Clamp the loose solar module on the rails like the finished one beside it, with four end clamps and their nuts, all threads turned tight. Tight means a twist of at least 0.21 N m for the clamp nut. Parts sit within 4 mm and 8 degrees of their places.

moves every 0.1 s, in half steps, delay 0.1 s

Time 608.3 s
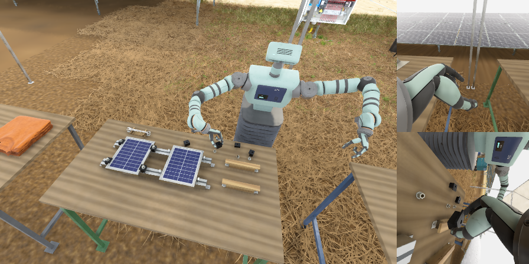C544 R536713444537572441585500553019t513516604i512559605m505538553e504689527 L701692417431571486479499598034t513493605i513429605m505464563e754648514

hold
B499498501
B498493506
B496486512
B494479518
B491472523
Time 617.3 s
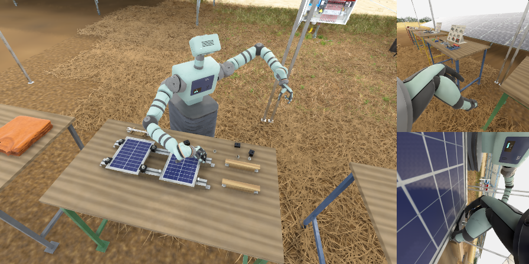C544 R515727431567573486521500598034t512507604i512570605m505537558e434694467 L650692529462571441416499554034t513493605i513429605m505464563e619648635

hold
hold
R495490502
R491482504
R485464506
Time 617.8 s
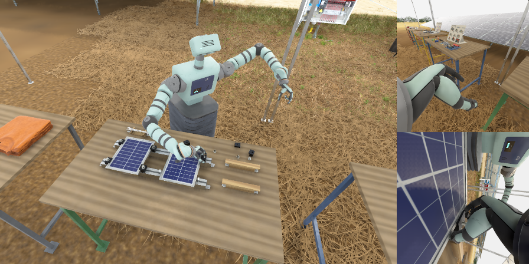C544 R515726431567573486521500598035t513507604i513571605m505537562e434694467 L650692529462571441416499554034t513493605i513429605m505464563e619648635

R483446507
R484428505
R488422505
R494436503
R496456503
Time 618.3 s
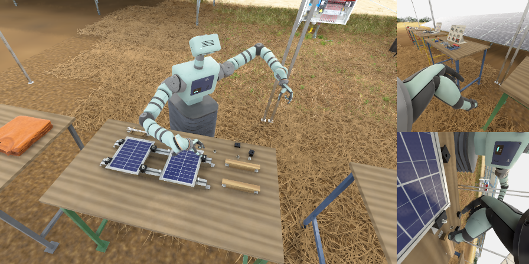C544 R511712432567573486521500598035t513507604i513571605m505537562e430687467 L650692529462571441416499554034t513493605i513429605m505464563e619648635

R497476501
hold
hold
hold
R503498504502500501500
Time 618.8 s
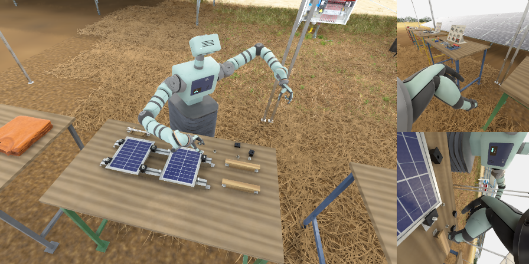C544 R511706432567573486521500598035t513507604i513571605m505537562e430684467 L650692529462571441416499554034t513493605i513429605m505464563e619648635

R513500509510502503500
R532504517521508507500e528502490
R554508530534512512500e540496485
R573512542549518520500e556490481
R589512553559524530500e571484479
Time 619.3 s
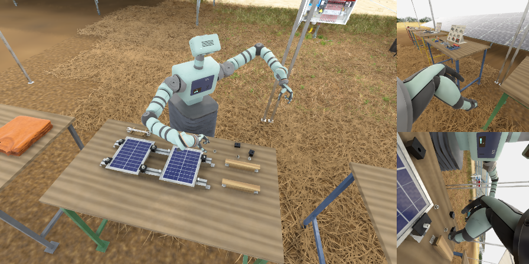C544 R520708437561579497528482594035t513507604i513571605m505537562e435684465 L650692529462571441416499554034t513493605i513429605m505464563e619648635

R597508560565528540500e579474481
R600504564569532549500e588468484
R599502561569538558500e592460491
R594498554566544563500e591450497
R587496541558550566500e587444504
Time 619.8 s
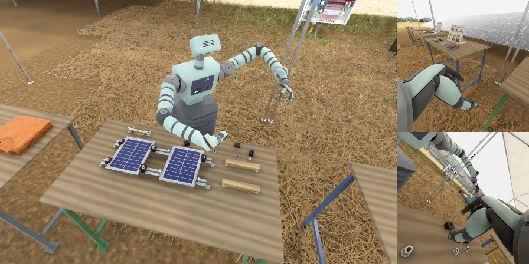C544 R546711454526588539569455557035t513507604i513571605m505537562e456676460 L650692529462571441416499554034t513493605i513429605m505464563e619647635

R577492526550554564500e579442509
R567488511542554557500e569444515
R554484498530552549500e559450517
R542482489523546538500e545458518
R530484487515538527500e535466515
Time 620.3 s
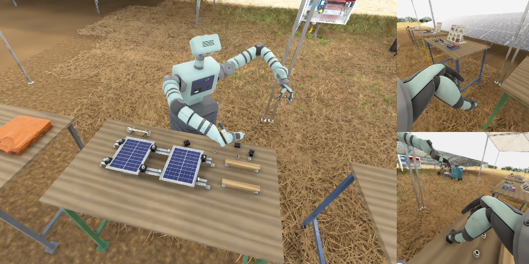C544 R564708459507575566599489502035t513507604i513571605m505537562e476661463 L651692529462571441416499554034t513493605i513429605m505464563e619647635

R516488491507524515500e524478511
R505492496503512506500
hold
hold
hold
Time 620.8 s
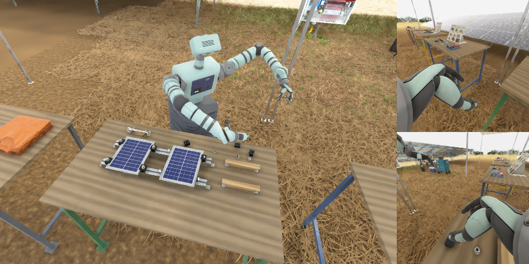C544 R568707457510571569599500486035t513507604i513571605m505537562e480655465 L650692529462571441416499554034t513493605i513429605m505464563e619647635

R498510504498500499500
R500524509
R500546516500502500500
R501566519
R502576522498504499500
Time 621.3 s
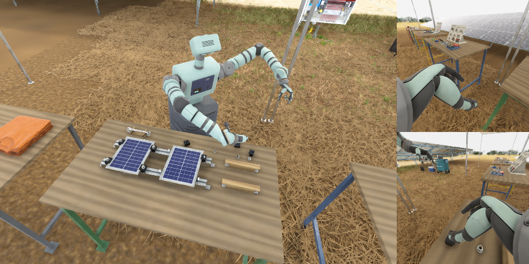C544 R569715459510572569599500485035t513507604i513571605m505537562e481658465 L650692529462571441416499554034t513493605i513429605m505464563e619647635

R502576522498504499500
R501564523
R502550522500502500500
R501534519
R499522518
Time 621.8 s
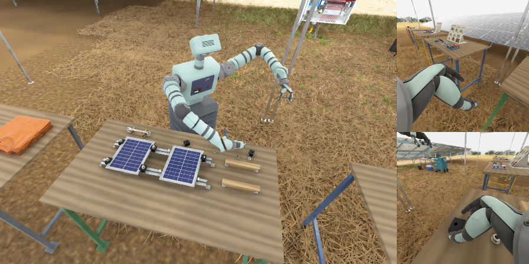C544 R570733465512572568598500483035t513507604i513571605m505537562e482669464 L650692529462571441416499554034t513493605i513429605m505464563e619647635

R500512513
R498506508
R497500505
hold
R497496501
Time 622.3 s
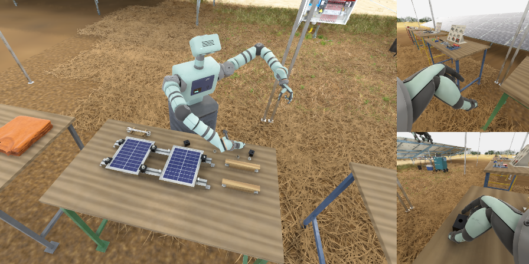C544 R570736467512572568598500482035t513507604i513571605m505537562e482671464 L650692529462571441416499554034t513493605i513429605m505464563e619647635

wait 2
R499496502500492500500t500505500i500495500
R501496503500484500500
R501496503500488500500t500505500i500495500
Rt500504500i500495500
Rt500504500i500495500
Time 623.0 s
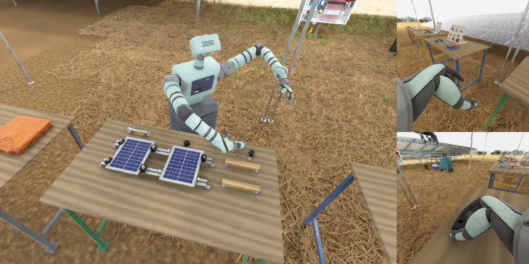C544 R571736468507572569600500490027t513511605i513566605m505537562e485672465 L651692529462571441416499554034t513493605i513429605m505464563e619647635

Rt500504500i500495500
Rt500504500i500495500
Rt500504500i500495500
Rt500503500i500497500
Rt501510498i501490498m500500499
Rt501517496i502484495m500500497
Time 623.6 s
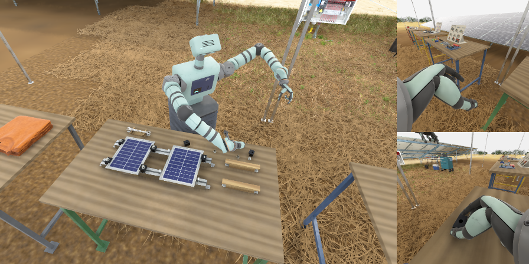C544 R571736468507572569600500490021t513515605i513561606m505537562e485672465 L650692529462571441416499554034t513493605i513429605m505464563e619647635

Rt501519495i502482494
Rt501520495i502480494m500500497
R496492503m500500497
R496484503i503481495
R496462500m500500497
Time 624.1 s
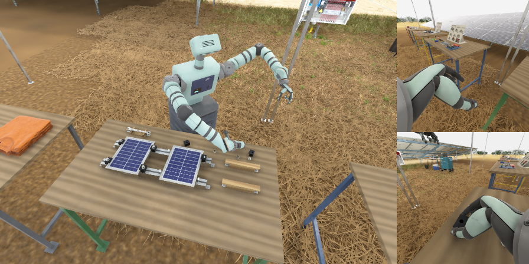C544 R571735468507572569600500490019t512517604i512559605m505537557e485672465 L650692529462571441416499554034t513493605i513429605m505464563e619647635

R492438498500502500500
R478420490500508500500
R459416480500514500500m500500498
R438430468500520500500
R423448458500526500500
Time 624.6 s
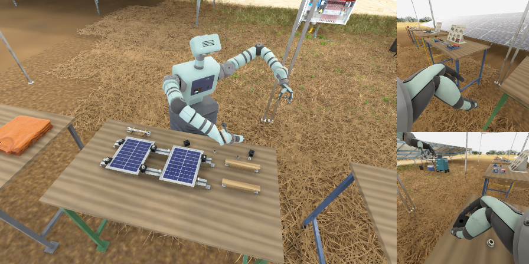C544 R563717463514573567598500480019t512517604i513560605m505537554e472656463 L650692529462571441416499554034t513493605i513429605m505464563e619647635

R411470449501530498500
R406488446503532499500
R404496445502534501500
R403498445500534500500
R402498446500534500500
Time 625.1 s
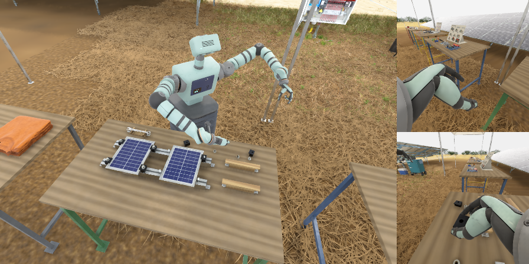C544 R539713448535572560587500450019t512517604i513560605m505537554e445650464 L650692529462571441416499554034t513493605i513429605m505464563e619648635

R402498446500534500500
R404498445499534502500
R404498445499534502500
R403498447500534500500
R405496448500534500500
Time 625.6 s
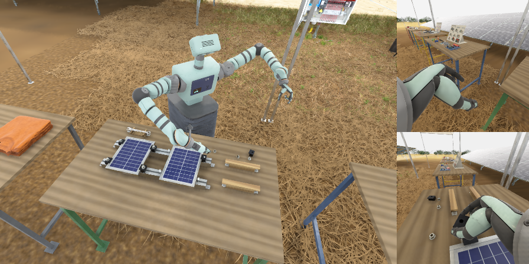C544 R515713434551572547568500427019t512517604i513559605m505537553e428649470 L650692529462571441416499554034t513493605i513429605m505464563e619648635

R406496446500534500500
R406498446500534500500
R406498446500536500500t503520495m500501499
R407496449499536502500
R407496449499534502500
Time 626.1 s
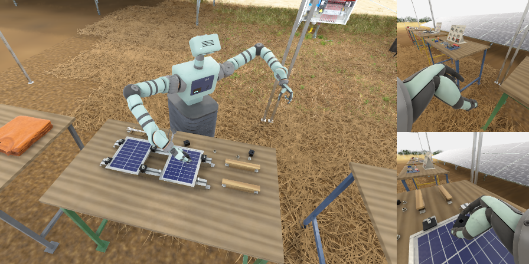C544 R488713416564572526537500407019t513517604i513560605m505538553e412650480 L650692529462571441416499554034t513493605i513429605m505464563e619648635

R405498448500534500500
R408498447500534500500
R408498447500536500500
R407498449499536502500
R409496450499534502500
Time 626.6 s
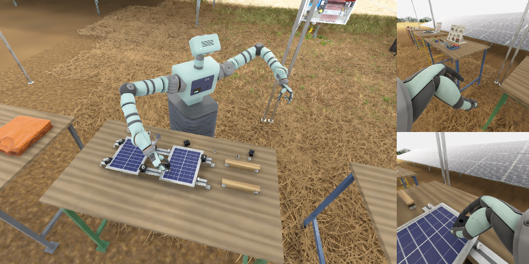C544 R464713402569572506508500400019t513517604i513560605m505538553e407651484 L650692529462571441416499554034t513493605i513429605m505464563e619648635

R411496449498534499500
R418496453498532499500
R440496465499524502500
R463496480499516502500
R484496491
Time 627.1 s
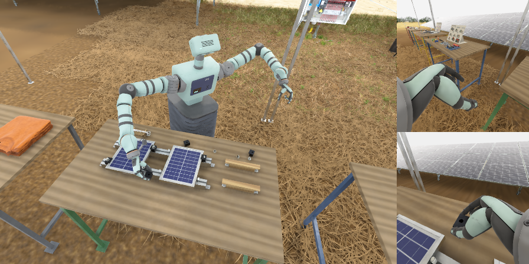C544 R444713389568572487481500402019t513517604i513560605m505538553e406652484 L650692529462571441416499554034t513493605i513429605m505464563e619648635

hold
hold
R501496503
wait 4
R501496503
hold
hold
hold
B503506500
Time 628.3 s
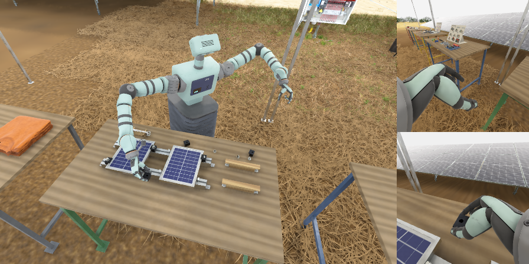C544 R443713389568572486480500402019t513517604i513560605m505538553e406652484 L650692529462571441416499554034t513493605i513429605m505464563e619648635

B508516500
B514527499
B520537499
B525546499
R507492504 B527551498
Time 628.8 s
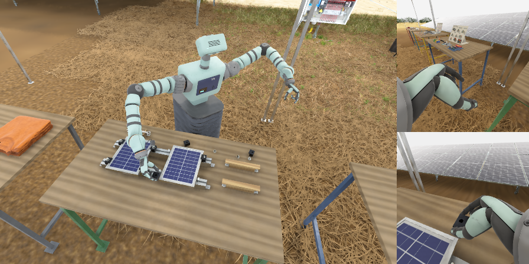C544 R460713390568572485479500402019t513517604i513560605m505538553e425652486 L668692530462571441416499554034t513493605i513429605m505464563e637648636

B529554498
B529556499
B528554499
B527550498
B524544499
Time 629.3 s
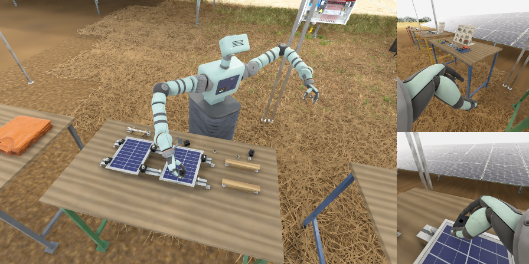C544 R493713394567572485479499402019t513517604i513560605m505538553e457652489 L701692532461571441416499554034t513493605i513429605m505464563e671648638

B519536499
B514526499
B508515500
hold
hold
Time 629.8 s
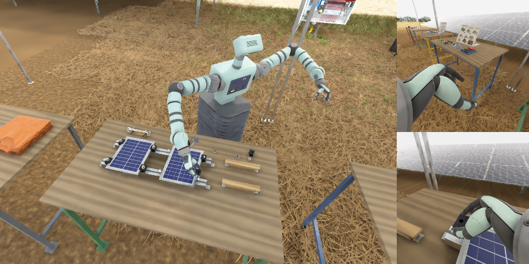C544 R507713395567572485479499402019t513517604i513560605m505538553e470652491 L716693533461571442416499555034t513493605i513429605m505464563e684647639

hold
hold
hold
hold
hold
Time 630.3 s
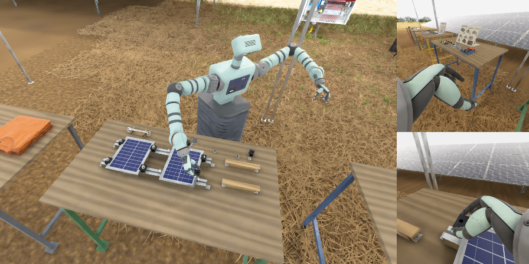C544 R506713394568572485479500402019t513517604i513560605m505538553e470652490 L715692533461571442416499555034t513493605i513429605m505464563e684648639

hold
hold
hold
R502498501501500503500
R504500502502500508500
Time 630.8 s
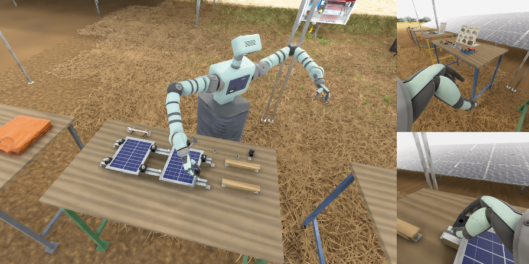C544 R506713394567573485479500402019t513517604i513560605m505538553e471652490 L714692533461571442416499555034t513493605i513429605m505464563e684648639

R504504500506498515500
R504506497508498518500
R502508496506498519500
R499504497502498513500
R499502497503498506500
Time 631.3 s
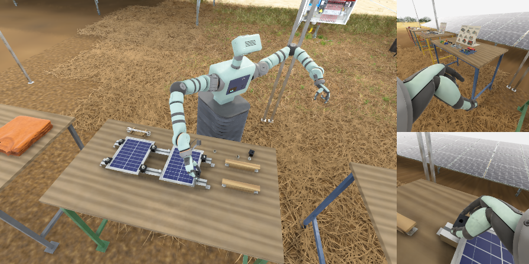C544 R506716394557581490480501402019t513517604i513560605m505538553e475649487 L715692533461571442416499554034t513493605i513429605m505464563e684648639

R499502497502498505500
hold
hold
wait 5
R499490502
R497486501
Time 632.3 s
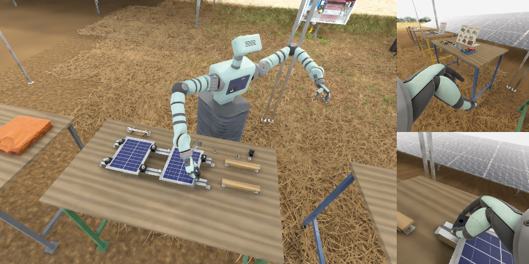C544 R506717393555583491481502402019t513517604i513560605m505538553e477648485 L715692533461571442416499555034t513493605i513429605m505464563e684648639

hold
hold
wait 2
R496496503 B501501500
R494496503 B502503500
R492494502 B502504500
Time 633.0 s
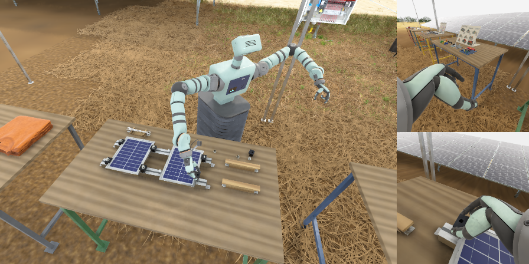C544 R506716393555583491481502402019t513517604i513560605m505538553e478648486 L715692533461571442416499555034t513493605i513429605m505464563e685648639

R490494501500498500500 B503505500
R485494503 B504506500
R482496504 B505508500
R481496501 B505509500
R478496502 B506509500
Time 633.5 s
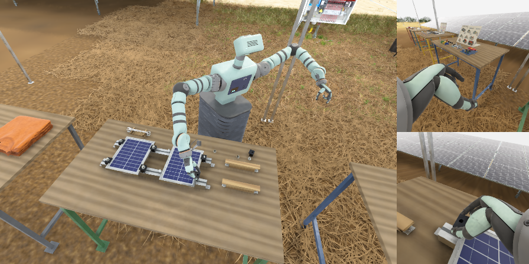C544 R506716393555583492482502402019t513517604i513560605m505538553e480649486 L718692533461571442416499554034t513493605i513429605m505464563e688648639

R476494503 B506510500
R473496503 B507512500
R471496503 B508512500
R471496503 B508512501
R470496502 B508513501
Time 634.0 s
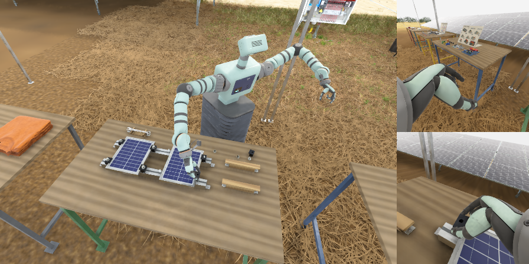C544 R506716393555583492482502402019t513517604i513560605m505538553e485651487 L725692533461571442416499555034t513493605i513429605m505464563e695648639

R467496502 B508514500
R469496503 B508514500
R469494503 B509514500
R467494502 B509514500
R469496499 B508514500
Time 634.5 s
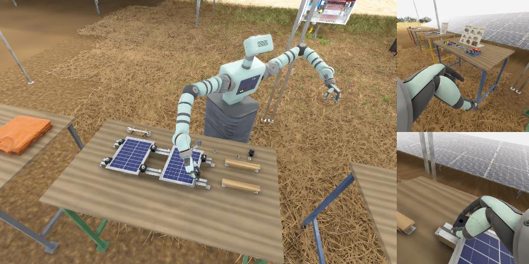C544 R506715393555583492482502402019t513517604i513560605m505538553e493653487 L734692534461571441416499554034t513493605i513429605m505464563e704648639

R470498502 B508514500
R469496503 B509514500
R469496503 B508513500
R471496503 B507512500
R472496501 B507511500
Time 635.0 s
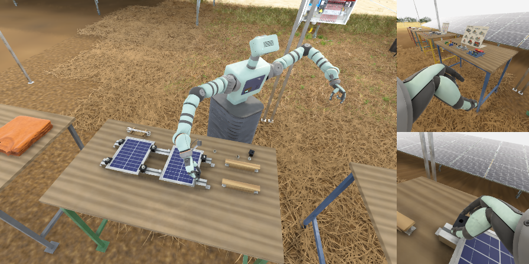C544 R506716392555583492482502402019t513517604i513560605m505538553e502656486 L743692534461571442416499554034t513493605i513429605m505464563e713648639

R474496502 B507511501
R477498501 B506510501
R478496502 B506509500
R480496503 B505508500
R485496503 B504507500
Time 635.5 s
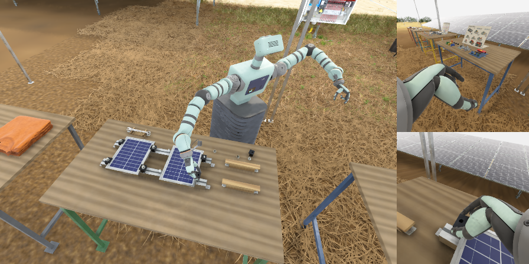C544 R507715392555583492482502402019t513517604i513560605m505538553e511660484 L750692534461571441416499554034t513493605i513429605m505464563e720648640

R487496502 B503506500
R487496502 B503504500
B502503500
R496498503
hold
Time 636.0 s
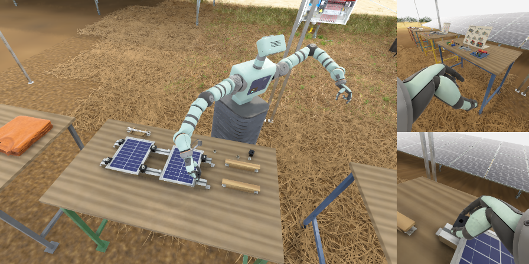C544 R507716392555583492482502402019t513517604i513560605m505538553e514661484 L753692534461571441416499554034t513493605i513429605m505464563e723648640

hold
R499496502
hold
hold
hold
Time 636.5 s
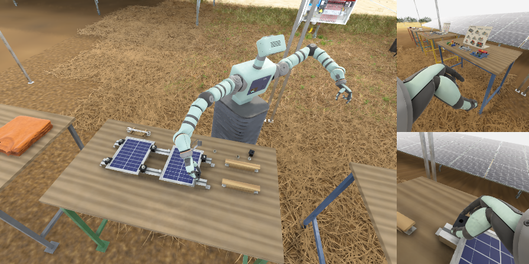C544 R507716392555583492482502402019t513517604i513560605m505538553e514662484 L753692534462571441416499554034t513493605i513429605m505464563e723648640

hold
R500496504499500502500
R502498505500502504500
R503502506502504508500
R503502506502504513500
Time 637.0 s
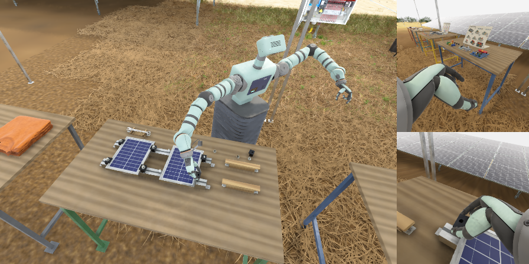C544 R507716392554584492482502402019t513517604i513560605m505538553e513660484 L753692534462571441416499554034t513493605i513429605m505464563e723648640

R504500505501502510500e492492510
R502498505499500506500
Rt501519496i502480494
R501496503500500500500
hold
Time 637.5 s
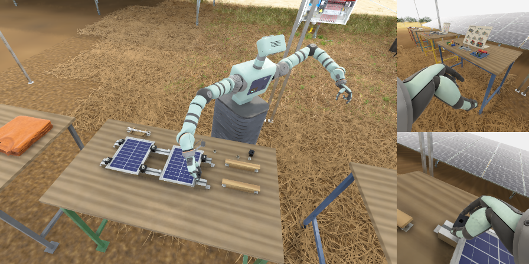C544 R507717393547588491480501402019t513517604i513559605m505538553e512658487 L753692534462571441416499554034t513493605i513429605m505464563e723648640

hold
hold
R499498502500500504500
R499498502500502509500
R501500503499502511500
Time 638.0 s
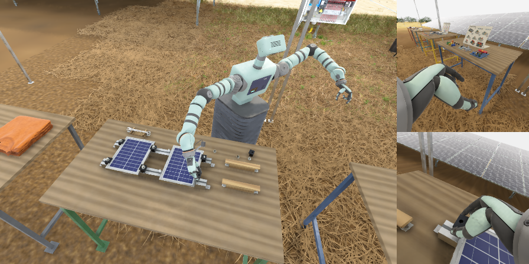C544 R507717393546588492480501402019t513516605i512559605m505538553e512658486 L753692534462571441416499554034t513493605i513429605m505464563e723648640

R501502503500500509500
R501506503
R501510503501500503500
R499510502
R499512502t499520495
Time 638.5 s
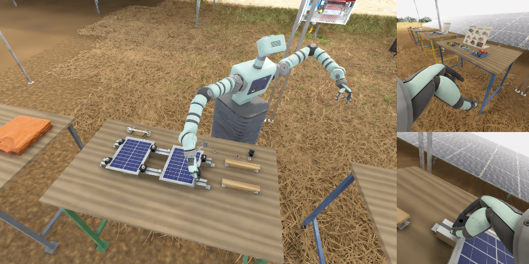C544 R507718393541591491479499402019t514517605i512559605m505538553e512656487 L753692534461571441416499554034t513493605i513429605m505464563e723648640

hold
hold
R497508501
R497504501
R497500501
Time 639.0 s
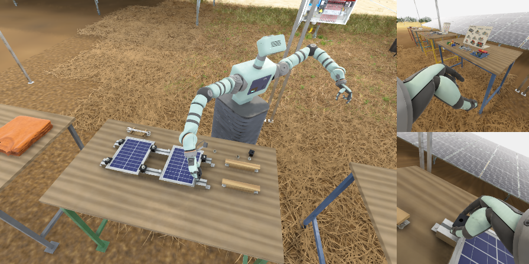C544 R507718393540591491479499402019t514517605i512559605m505538553e512657487 L754693534461571441416499554034t513493605i513429605m505464563e723648640

R499496502
R499494502t497519495
R499494502
hold
hold
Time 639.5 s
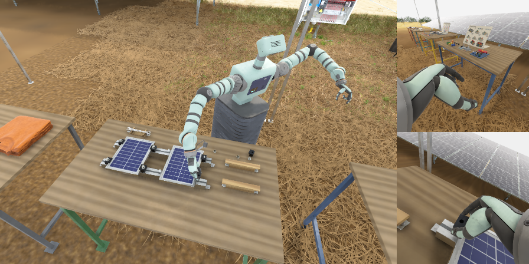C544 R507718393540591491479500402019t511517604i512559605m505538553e511656487 L753692534462571441416499554034t513493605i513429605m505464563e723648640

Rt502520495
hold
hold
hold
R501500503
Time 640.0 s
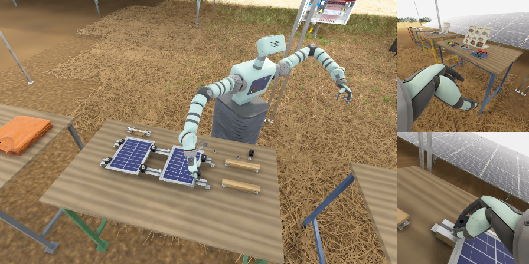C544 R507718393540591491479500402019t510517604i512559605m505538553e511656487 L753692534462571441416499554034t513493605i513429605m505464563e723648640

R500502504
R498504504
R499508502
R500510500
R500512500
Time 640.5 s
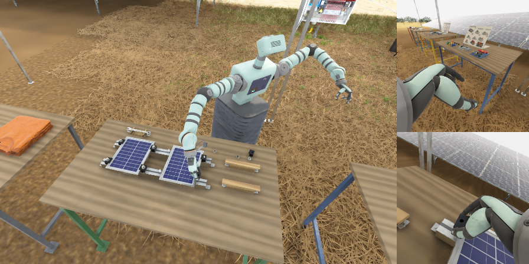C544 R507718393540591491479500402019t511517604i512559605m505538553e511656487 L753692534461571441416499554034t513493605i513429605m505464563e723648640

R500512500500500500500
hold
hold
R500508500
R500506500
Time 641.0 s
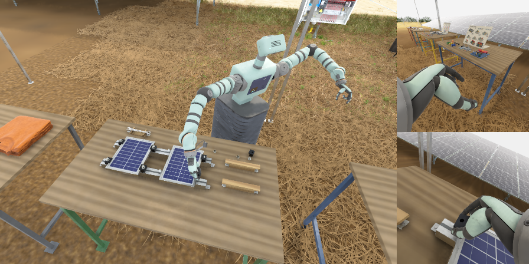C544 R507718393540591490479499402019t512517604i512559605m505538553e512657487 L754692534461571441416499554034t513493605i513429605m505464563e723648640

R500502500
R499498502
R499496502
R501494503
R501494503
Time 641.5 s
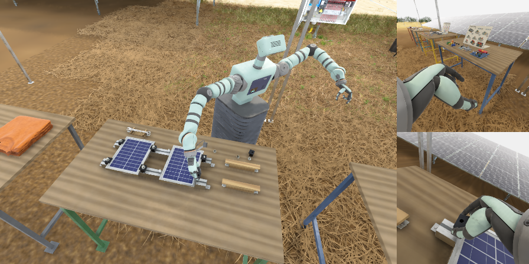C544 R507718393540591491479500402019t512517604i512559605m505538553e511656487 L753692534461571441416499554034t513493605i513429605m505464563e723648640

hold
Rt503519495
hold
hold
R500496500498500499500
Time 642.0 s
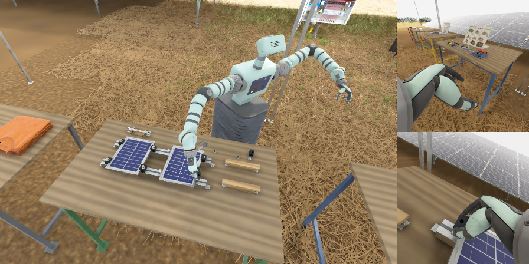C544 R507718393540591491479500402019t512516604i512559605m505538553e511656487 L753692534462571441416499554034t513493605i513429605m505464563e723648640

R500498500496502498500
R502500501495502497500
R502502501
R500506500498500499500
R500508500
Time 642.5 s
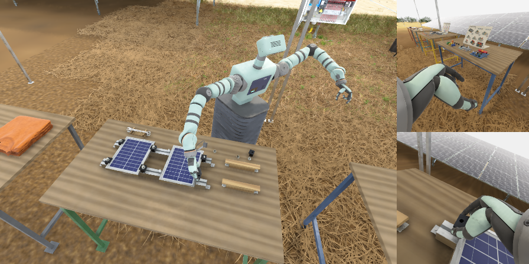C544 R507718392542590488478497403019t513516604i512559605m505538553e511657487 L753692534462571441416499554034t513493605i513429605m505464563e723648640

R500510500
R499510502
Rt498519496
hold
hold
